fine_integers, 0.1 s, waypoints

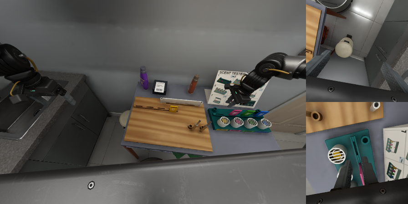R 450 -517 175, 1 0 -100, 99 -15 1, 23. L 414 395 338, 0 0 -100, 4 100 0, 110. Base. Camera 122 -6 714, 57 -4 -82, -8 -100 0
44993,-51677,17537,23774,20423,71,2304,41445,39455,33813,692,31406,52,11000,0,0,0

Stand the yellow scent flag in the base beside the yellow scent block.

46441,-43501,17388,23609,20727,-4,2304,41492,39498,33746,689,31412,38,11000,-6,1,-3
